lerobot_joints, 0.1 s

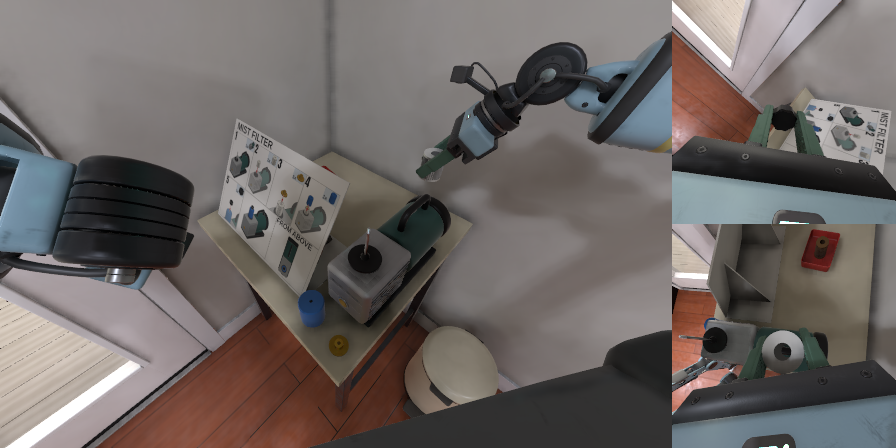R joints 140 62 -107 100 -68 58 -19, 572 -281 1038, 35 45 -82, 79 -61 0, 43. L joints 151 29 -115 130 -106 99 165, 471 197 1039, 58 46 -67, 80 -46 38, 30. Torso joints 400. Base. Head -12 46. Camera 195 -16 1306, 68 -14 -72, -21 -98 0
{"right_j1.pos": 140.3, "right_j2.pos": 62.4, "right_j3.pos": -107.1, "right_j4.pos": 100.0, "right_j5.pos": -68.3, "right_j6.pos": 58.0, "right_j7.pos": -19.0, "right_grip.pos": 39, "left_j1.pos": 151.1, "left_j2.pos": 28.8, "left_j3.pos": -114.7, "left_j4.pos": 129.8, "left_j5.pos": -106.1, "left_j6.pos": 99.3, "left_j7.pos": 164.5, "left_grip.pos": 28, "t1.pos": 400.2, "forward.pos": 0.0, "left.pos": 0.0, "turn_left.pos": 0.0, "pan.pos": -12.0, "tilt.pos": 46.0}

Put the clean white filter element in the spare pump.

{"right_j1.pos": 140.2, "right_j2.pos": 62.2, "right_j3.pos": -107.1, "right_j4.pos": 99.7, "right_j5.pos": -68.3, "right_j6.pos": 58.1, "right_j7.pos": -19.1, "right_grip.pos": 35, "left_j1.pos": 151.0, "left_j2.pos": 28.9, "left_j3.pos": -114.8, "left_j4.pos": 129.7, "left_j5.pos": -106.3, "left_j6.pos": 99.1, "left_j7.pos": 164.4, "left_grip.pos": 19, "t1.pos": 400.3, "forward.pos": 1.9, "left.pos": 32.9, "turn_left.pos": -6.1, "pan.pos": -12.1, "tilt.pos": 45.9}
